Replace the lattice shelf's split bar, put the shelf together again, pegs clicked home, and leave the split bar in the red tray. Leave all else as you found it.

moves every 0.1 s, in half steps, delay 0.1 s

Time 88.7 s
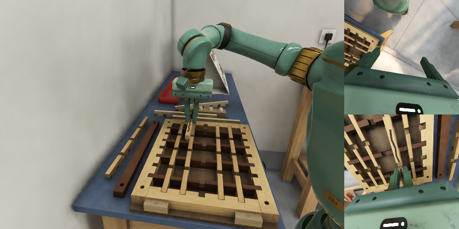C525 R513572400499600499402499518011e551517466 L565537292499600501517501401110e588510229

R486500608
R486500608502502500500
R487500610e555510541
R484500608
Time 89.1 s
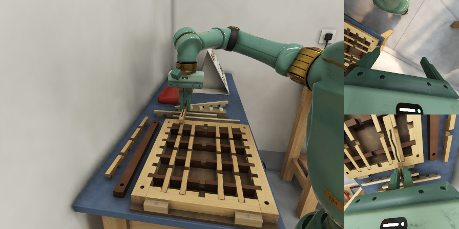C525 R510572424499600499402500520011e563520477 L565537292499600501517501401110e588510229

R484500608502502500500
R484500608
R485502610
R485502610
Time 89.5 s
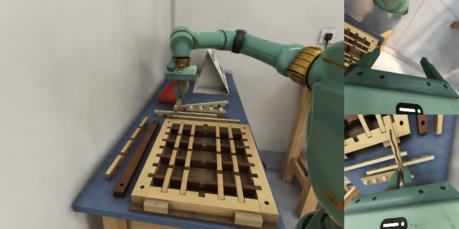C525 R507572447500600498402500520011e572524482 L565537292499600501517501401110e588510229

R485502610502502500500
R485502610
R485504610
R484504608502502501500
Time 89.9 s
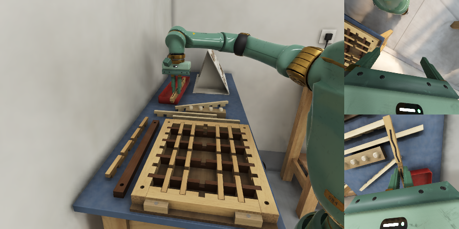C525 R504572470500600498402500521011e575526484 L565537292499600501517501401110e588510229

R484506608
R487506604
R490508580
R492510555
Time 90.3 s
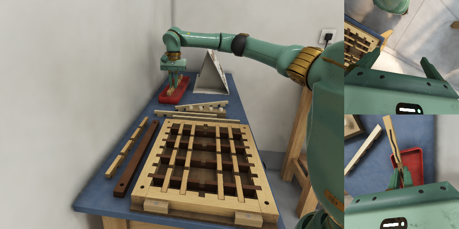C525 R501574492499600498402500522011e572526482 L565537292499600501517501401110e588510229

R494510528
R498506511
R500504502502502500500
hold
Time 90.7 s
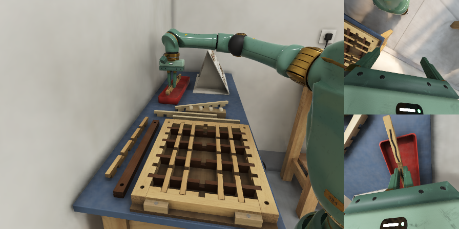C525 R500576497499600499402499522011e571526482 L565537292499600501517501401110e588510229

hold
hold
hold
R507496523
R515496548
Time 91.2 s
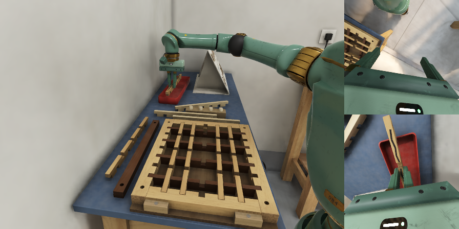C525 R500576497499600499403500522011e571526482 L565537292499600501517501401110e588510229

R520508561
R519526557
R511534537
R503532514
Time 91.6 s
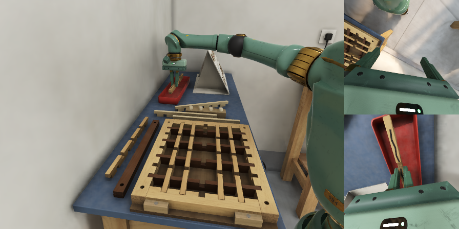C525 R503580509499600498403500523011e570528482 L565537292499600501517501401110e588510229

R500528502
R502524500
R502518500
R502514500
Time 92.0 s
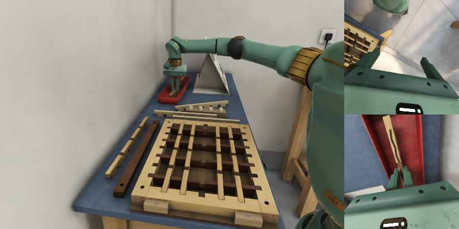C525 R503586510499600499403500523011e571529482 L565537292499600501517501401110e588510229

R500508500
R500506500500500500513
hold
hold
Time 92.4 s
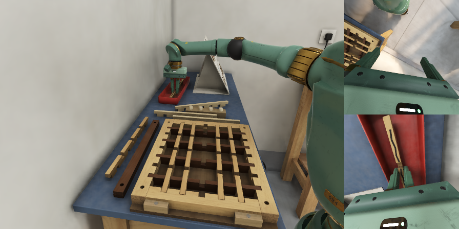C525 R503588510499600499403500523024e570530482 L565537292499600501517501401110e588510229

hold
hold
hold
R502476500
R501452494
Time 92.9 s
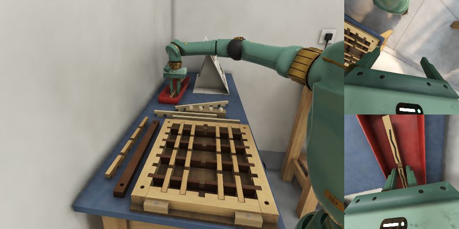C525 R503588510500600499403500523024e571529482 L565537292499600501517501401110e588510229

R492450465
R480462431500500502500
R473476410
R471486402500500502500
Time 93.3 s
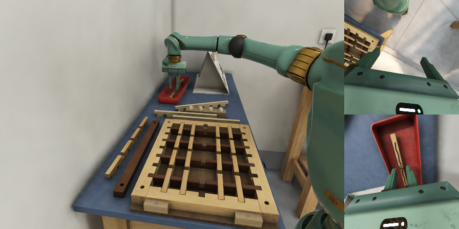C525 R500579500498600499403498523024e571527482 L565537292499600501517501401110e588510229

R470492398
R472496398499498502500
R472498398499498502500e474486486
R470498398
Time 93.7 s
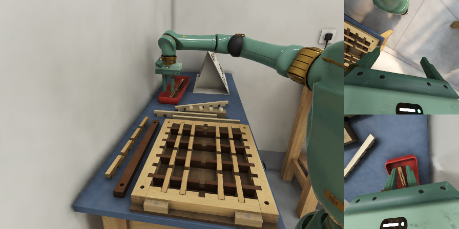C525 R494577478497600500402497522024e567525480 L565537292499600500517501401110e588510229

R470498398499500502500
R470500396
R472502396500498502500
R472502400501498504500
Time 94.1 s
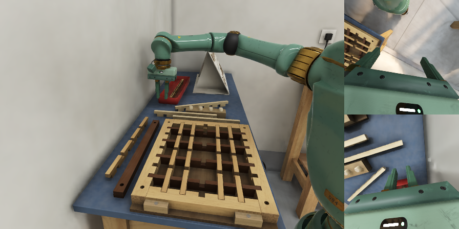C525 R487577456496600500402496522024e558523474 L565537292499600500517501401110e588510229

R470500398
R470500400
R470502398499498502500
R470504400499498504500
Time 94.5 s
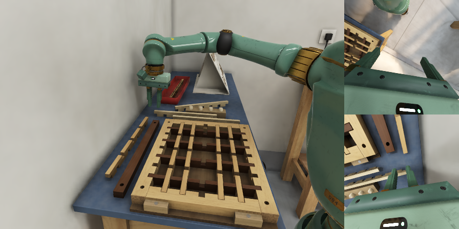C525 R481578434495600501402495521024e548522463 L565537292499600500517501401110e588510229

R472502400
R472502400
R470504398500500502500
R470506398501498504500
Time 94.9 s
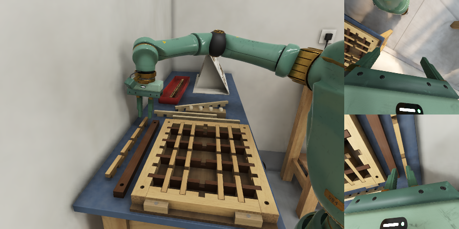C525 R474578412494600501402494520024e537522449 L565537292499600500517501401110e588510229

R471508402
R472508408499500504500
R479512429
R487512452
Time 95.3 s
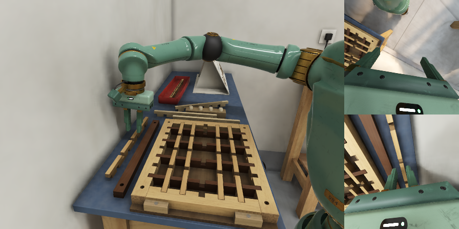C525 R468581391492600501402492520024e531524432 L565537292499600500517501401110e588510229

R493508477500498502500
hold
R500500502
hold
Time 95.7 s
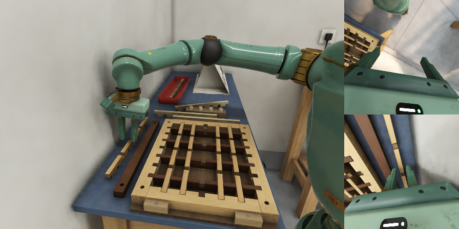C525 R467582387491600501402491519024e530524429 L565537292499600501517501401110e588510229

hold
hold
R502512501
R502526501
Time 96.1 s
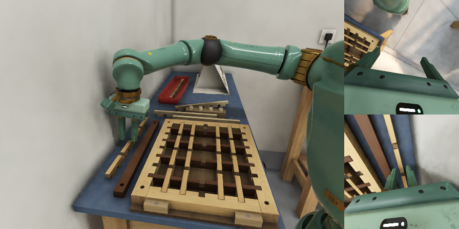C525 R467583387491600501402491519024e530525430 L565537292499600501517501401110e588510229

R500530502
R500524500
hold
R502502500
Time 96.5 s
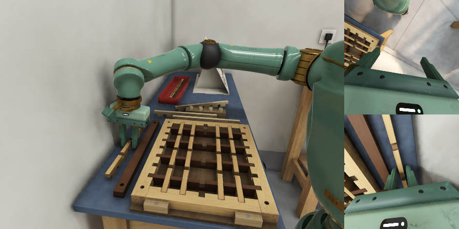C525 R467588387491600501402491519024e529528430 L565537292499600501517501401110e588510229

hold
R502500501500500500476
hold
hold
hold
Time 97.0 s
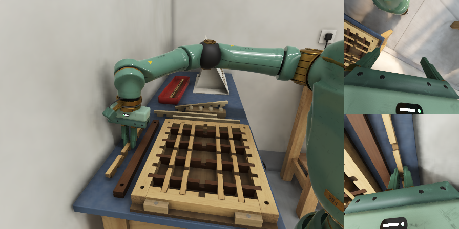C525 R467589387491600501402491519011e530528430 L565537292499600501517501401110e588510229

hold
hold
R500490500
R502476500
R513456495
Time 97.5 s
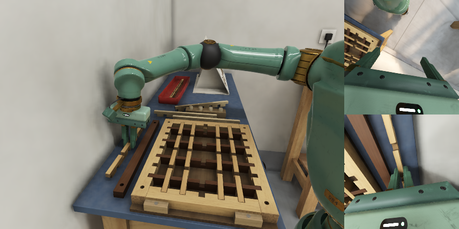C525 R467587387491600501402491519011e530527430 L565537292499600501517501401110e588510229

R527442492
R551442482500500498500
R572454475499498496500
R585470470499498494500
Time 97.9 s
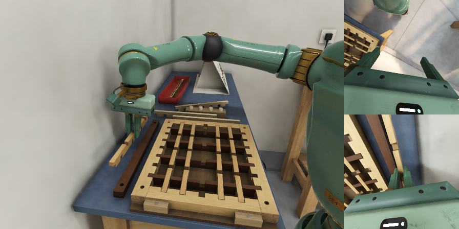C525 R475577384491600501402491519011e532520435 L565537292499600501517501401110e588510229

R593482466499500494500
R595492466499500494500
R595498468499498494500
R595502468501498494500e503494505
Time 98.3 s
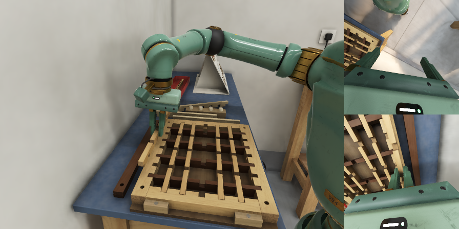C525 R494573377494600500402494518011e534518440 L565537292499600501517501401110e588510229

R595504466501500494500e502492501
R591506466499500494500
R585508470499498494500
R566512476499498494500
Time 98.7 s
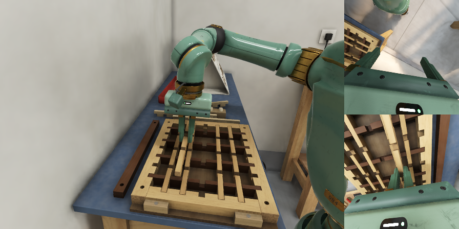C525 R513575370497600500402497518011e534517440 L565537292499600501517501401110e588510229

R543514484
R523514493
R508510498
R502506500
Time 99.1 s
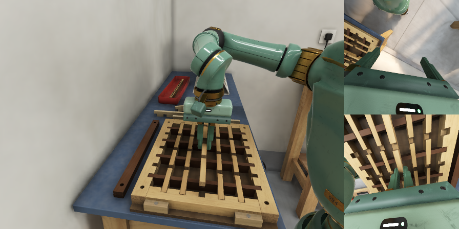C525 R521578367499600500401499517011e534519439 L565537292499600501517501401110e588510229

hold
hold
hold
hold
R500510500
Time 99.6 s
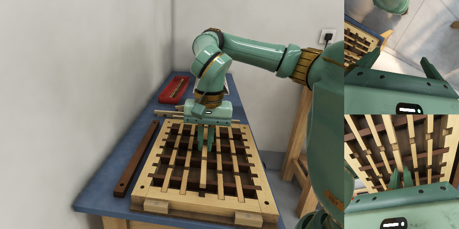C525 R521578367499600500401499517011e534519439 L565537292499600501517501401110e588510229

R500522500
R500522500
R500516500
R502514500
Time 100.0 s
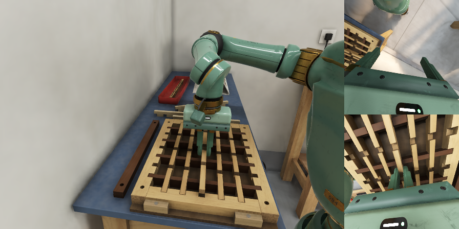C525 R521583367499600500401499517011e533522439 L565537292499600501517501401110e588510229

R502512500
R500510500
R500508502
R502506500
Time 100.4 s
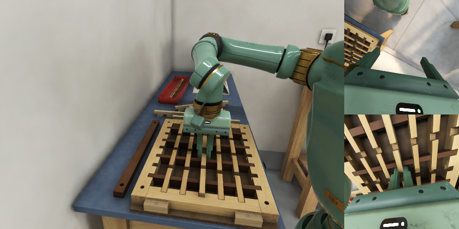C525 R521585367499600499401499517011e533523439 L565537292499600501517501401110e588510229

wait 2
R500498500
hold
R500504500
R500508500500500500513
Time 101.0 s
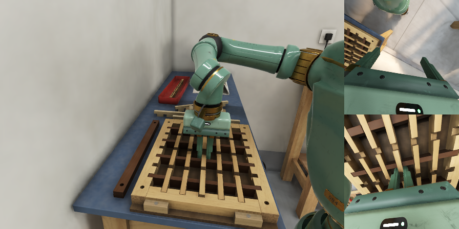C525 R521586367499600500401499517011e533523439 L565537292499600501517501401110e588510229

hold
hold
R502500501
hold
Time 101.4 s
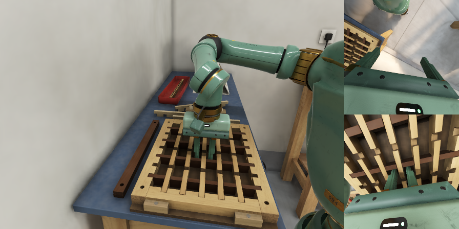C525 R521587367499600500401500517024e533524439 L565537292499600501517501401110e588510229

hold
hold
R502480500
R501462506500502500500
R503452530500510500500
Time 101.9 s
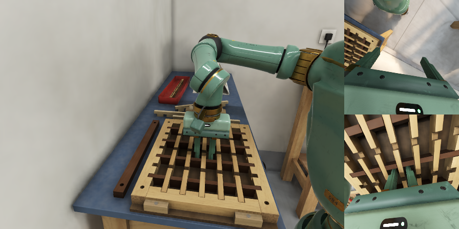C525 R521584367500600500401500517024e533522439 L565537292499600501517501401110e588510229

R506452560500520500500
R507462585500528500500
R508476597500532500500
R510484603500534500500
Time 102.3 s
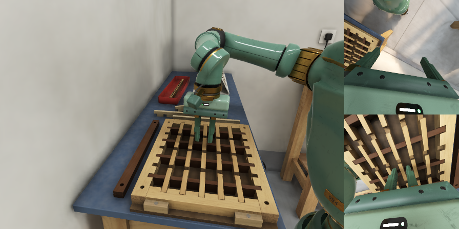C525 R522576381499600499406499533024e542519455 L565537292499600501517501401110e588510229

R510490603502534500500
R510494604501534498500
R508496605501534498500
R508498605502534500500
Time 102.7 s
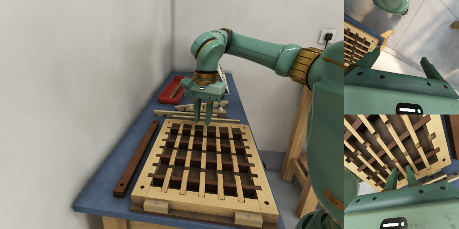C525 R524574403499600499417500555024e556522472 L565537292499600501517501401110e588510229

R508500605502534500500
R510500604502536500500
R510502604502536500500
R508504605502534500500
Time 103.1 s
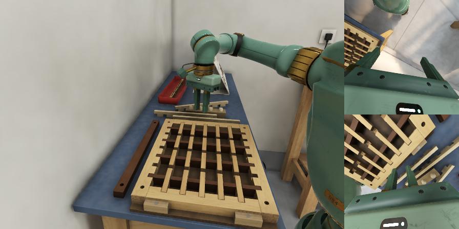C525 R526574426499600499434500575024e574528483 L565537292499600501517501401110e588510229

R508506603502534500500
R508508603502534500500
R508512605502534500500
R509518601502532500500
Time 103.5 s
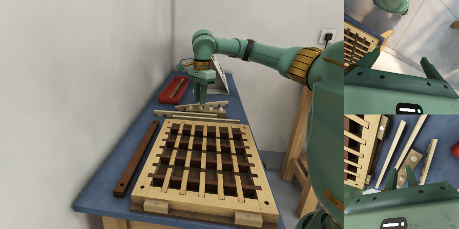C525 R527575447499600498455501589024e589534489 L565537292499600501517501401110e588510229

R507526593502530500500
R505530567502522500500e531520503
R503530540502514500500e518518500
R502520518
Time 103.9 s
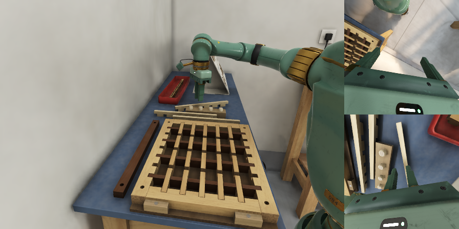C525 R528581464499600499472501596024e596539490 L565537292499600501517501401110e588510229

R501508504
hold
R500500500
hold
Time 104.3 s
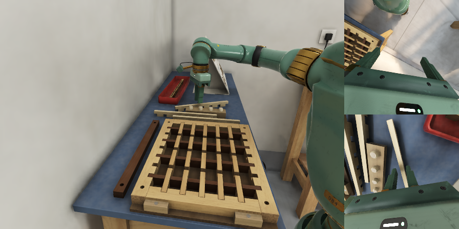C525 R528583465499600499474501596024e597539490 L565537292499600501517501401110e588510229

hold
hold
R500514500
R500528500
R502530500
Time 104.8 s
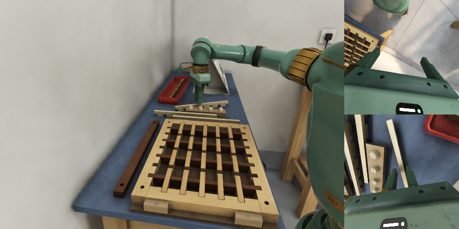C525 R528585465499600499474500596024e597539490 L565537292499600501517501401110e588510229

R502522500
R502512500
hold
hold
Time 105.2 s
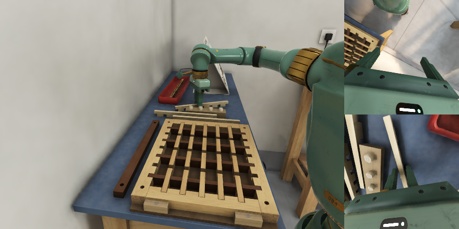C525 R528589465499600499474500596024e597539490 L565537292499600501517501401110e588510229

R500498500500500500476
hold
hold
hold
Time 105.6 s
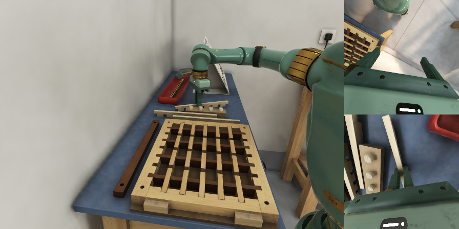C525 R528589465499600499474500596011e597539490 L565537292499600501517501401110e588510229

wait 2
R502490500
R502478500
R501454494500502500500
R497432480500504500500
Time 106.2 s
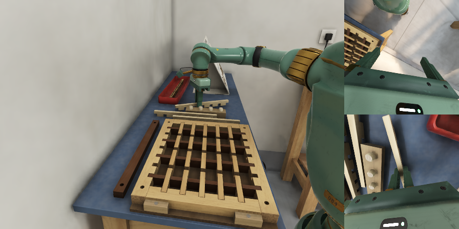C525 R529586465499600499474501597011e597539490 L565537292499600501517501401110e588510229

R495430452502508500500
R492442424502512500500
R490468406500516500500
R490490396498518499500
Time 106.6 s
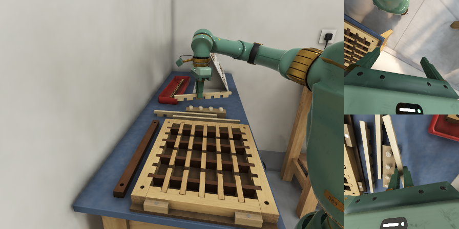C525 R527573453499600501481499598011e587534488 L565537292499600500517501401110e588510229

R490500394498518499500e431466479
R490502394498518500500e428464472
R490504394499518502500e426466466
R489506392498518500500e422470457
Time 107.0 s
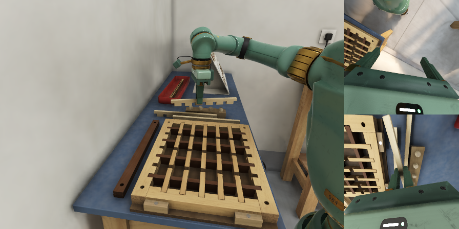C525 R525573430499600501495499600011e571527482 L565537292499600500517501401110e588510229

R489504392498518500500
R490504394498518500500
R490508394498518500500
R489512400498518500500
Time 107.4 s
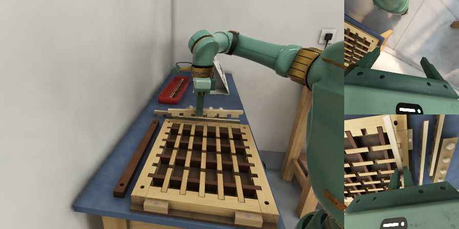C525 R522574407499600501509499600011e553522469 L565537292499600500517501401110e588510229

R492516424496514501500
R494520450496508501500
R499516478498504500500
R499510494
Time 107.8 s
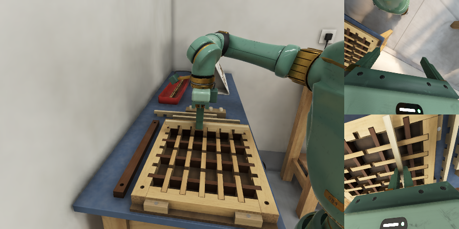C525 R521577393499600500517500599011e545523461 L565537292499600500517501401110e588510229

R500506500
hold
hold
R502500500
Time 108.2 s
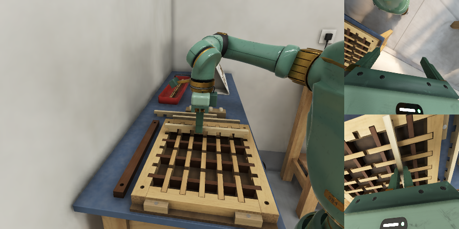C525 R521579393499600500517500598011e545524461 L565537292499600501517501401110e588510229

hold
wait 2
R500510502
R500520502
R500522500
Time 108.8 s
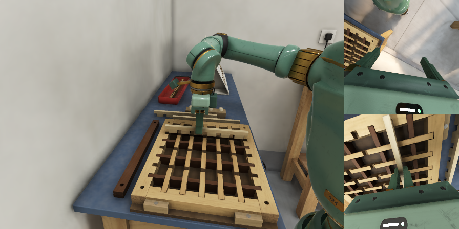C525 R520581393499600500517500598011e545525461 L565537292499600501517501401110e588510229

R502516500
R502512500
R500510500
R500510500
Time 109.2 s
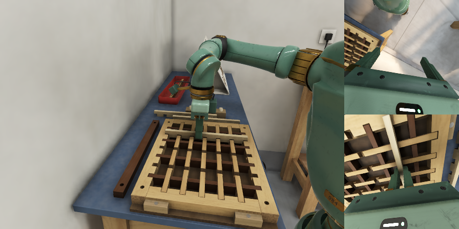C525 R520584393499600500517500598011e545527461 L565537292499600501517501401110e588510229

R502510500
R502506501
hold
hold
